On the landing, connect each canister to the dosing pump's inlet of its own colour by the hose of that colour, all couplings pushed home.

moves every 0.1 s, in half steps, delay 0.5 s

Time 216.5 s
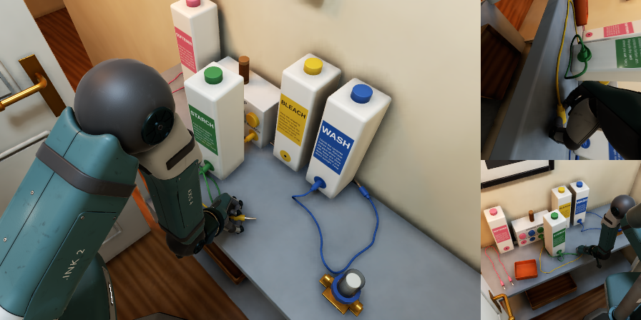C553 R497688341564577505492500600005t518532606i518559608m507544567e467557308

Rt500502500i499500500
Rt501505497i501495497m500501500
Rt502513493i503488492m500500497
Ri503487492
R503500501500508512500t501509496i501490496m500500497
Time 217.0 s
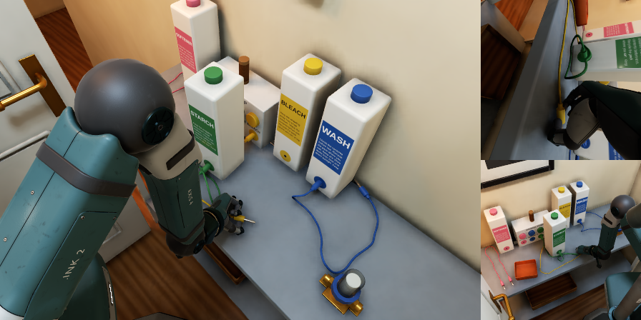C553 R497688341564577505492500600007t518530606i518560608m506543571e467557308

R502500499501522531500m500500497
R502500499502536544500t501511495i499489496m500500497
R503498501504544547500t501507497i501492497m500500497
R503498501507544543500m500500497
R502500499507536533500m500500497
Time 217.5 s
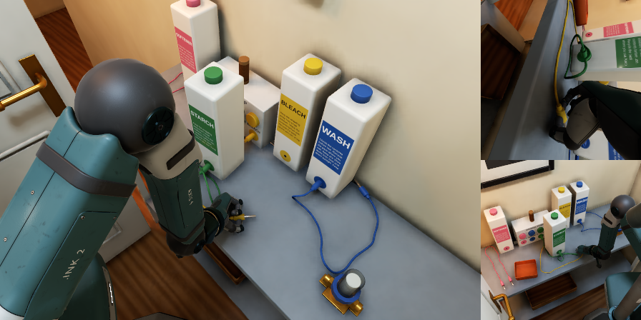C553 R497688341564576505492500600002t518533605i521558606m506543571e467557308

R499500498504524521500m500500497
R499500498
R500500500501502502500m500501498
hold
R500500500500500500500m500502499
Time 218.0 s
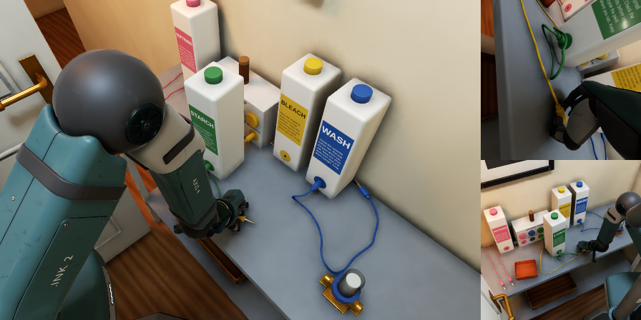C553 R496688340530595492526499596002t518533606i518558607m506543566e466551303

hold
hold
R500490500
R500478500
R500462500500498500500
R502452503497496499500
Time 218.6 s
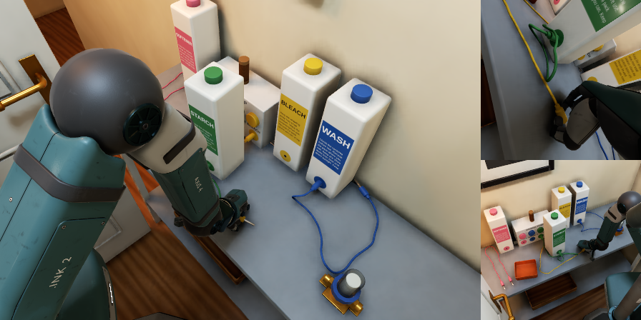C553 R496688340524597491533500594003t518533606i518558608m506545563e467550302

R505444511491488497500
R511448517486480493500
R515474524481470489500
R517504527475462487500
R522518534471456485500t501508495i502491495
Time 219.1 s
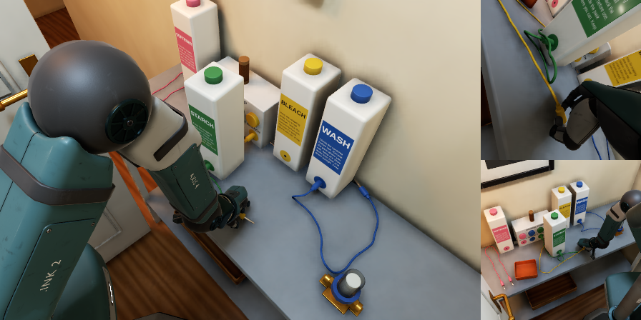C553 R496683340524597491533500594004t518533606i518558608m506545563e465547300

R524518537469450485500t501507496
R524512537470448486500t501509495i502490495
R523506535472448487500t501511494i501488494
R522504534474450489500t502513493i502486493
R522504531476454489500t502515491i503485491
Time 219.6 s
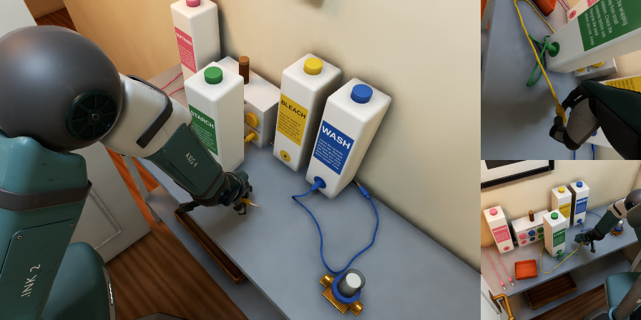C553 R500676345536592483509515598004t518533606i518558608m506545563e460541296

R516500528480456491500t502517490i504483490
R509498525481460493500i504483489
R502496522482464495500
R499496520485466495500t501516491i503485491
R500498522488470496500t501512493i503488493m500500499
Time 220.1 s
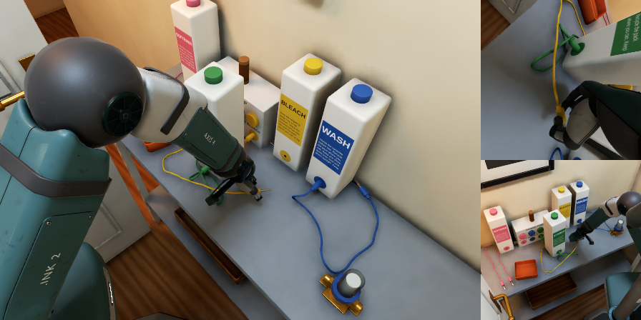C553 R507678354554582480472539588003t518533606i518558607m506545563e463547302

R504502524491476497500t501508496i502491496
R507508526493482497500t501506496i499492496
R510512527494488499500
R510512522497494499500
R507510519
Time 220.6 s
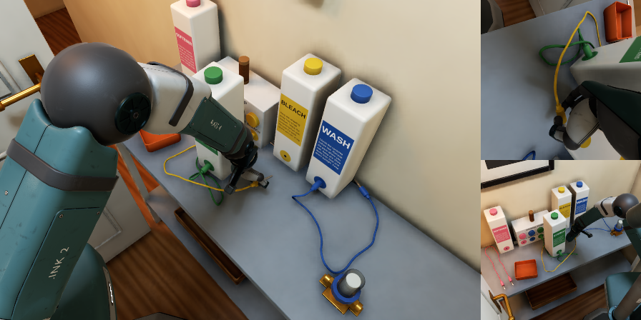C553 R509677361565575490446556562003t518533606i519558607m506545563e463551306

R504506509
hold
R499500498500498500500
hold
R500500500500500500500
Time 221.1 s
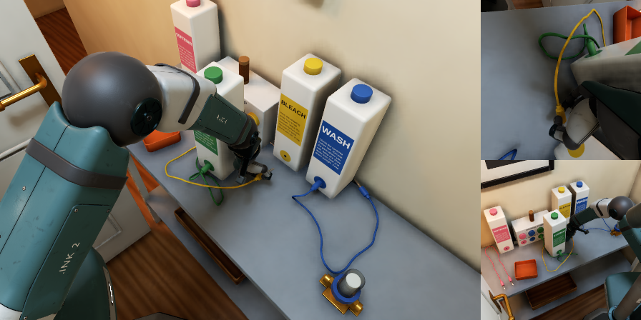C553 R512680368567574494439560552003t519533606i518559608m506545562e464556309

hold
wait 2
R506500506499494498500
R513500513500488496500
R518500517498484494500
R519500519498484494500
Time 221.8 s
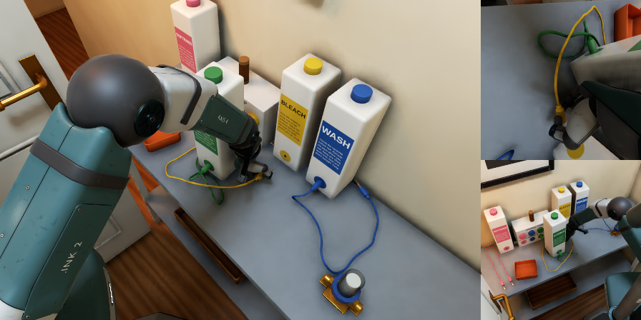C553 R512680369567574494439560552003t519533606i518559608m506545562e464557310

R517500515498486494500
R516500514500490496500
R515500512501494497500
R511500510499496498500
R509500506
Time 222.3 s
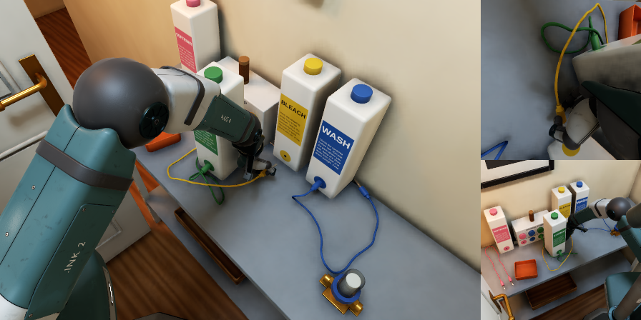C553 R514680371570572499437562547003t519533606i518559608m506545562e465559311

R506498506
hold
hold
R500500500
hold
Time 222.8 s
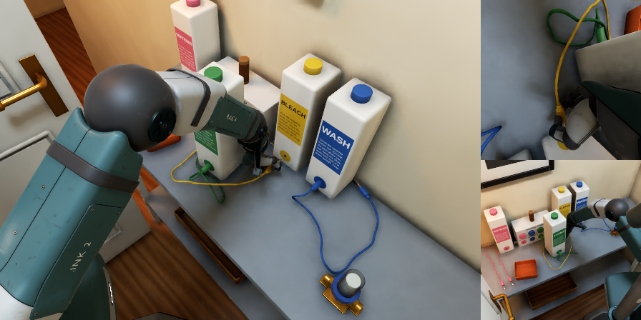C553 R519680375572570504435564541003t519533606i518559608m506545562e466562312

hold
R504500502498500501500
R505500504
R506500506498502501500
R506500506
R509500506
R510500508
R507500507
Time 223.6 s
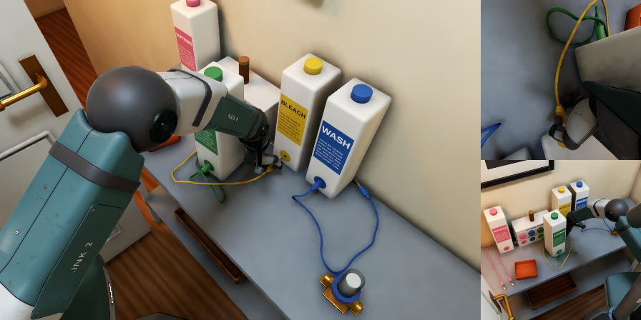C553 R519680376572570504435564541003t519533606i518559608m506545562e467563312

R506500506t499506496i502491495m500500501
R505500504
R505500504
hold
hold
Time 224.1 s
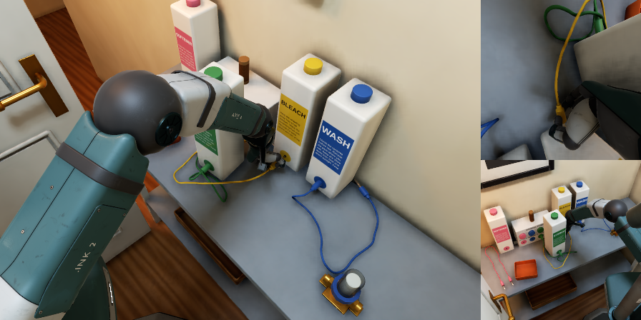C553 R521680378571570503435564541003t519533606i518559608m506545562e468565313

hold
hold
R504500502
R508500505t499508495i502490494
R509500506i502489494
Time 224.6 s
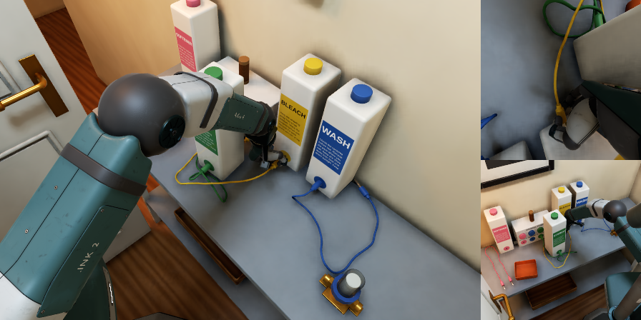C553 R523680379571570502435564541003t519533606i519558608m506545563e468566314

R507498507t500510495i502488494
R508498509t500512494i502486492
R512500511t499515492i501484490
R513502513t500517490i502482488
R511500510t500519488i504481487
R507498507t501521487i504479486
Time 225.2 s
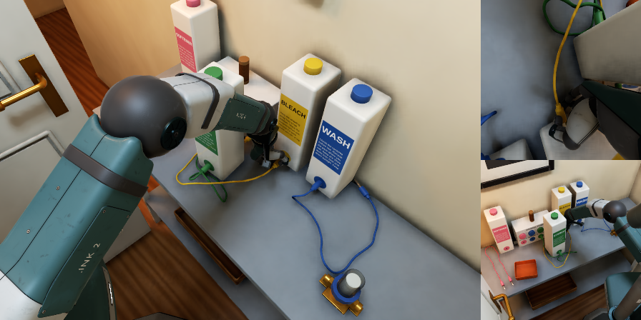C553 R524680379571570502435564541003t519533606i520558607m506545563e469567314

hold
hold
hold
R503498505t500518489i504481487
R502498503t500514494i503485492
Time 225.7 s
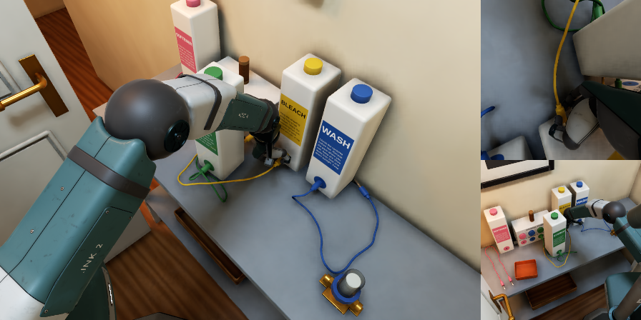C553 R525680381571570502435564541003t519534606i519558607m506545563e469568314

Rt500505498i501494498
Rt500499500i501500500
R504500502t500496501i500503500
Rt500495501i500504500
Rt498494500i499506500m500499505
Rt498497500i499506500m500498507
